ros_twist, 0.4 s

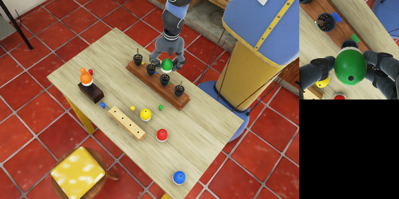R 550 -127 200, 0 0 -100, -83 56 0, 42, tips 0 -33 176, 15 33 178, -15 31 178. Base. Camera 981 293 992, -30 -36 -88, -80 60 2

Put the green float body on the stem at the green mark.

twist: {linear: {x: 0.000, y: 0.000, z: -0.040}, angular: {x: 0.00, y: 0.00, z: 0.00}}
gripper: {position: 0.027}
thumb: {thumb_x: 0.000, thumb_y: 0.000, thumb_z: 0.000}
index: {index_x: 0.000, index_y: 0.000, index_z: 0.000}
middle: {middle_x: 0.000, middle_y: 0.000, middle_z: 0.000}
cmd_vel: {linear: {x: 0.000, y: 0.000}, angular: {z: 0.000}}
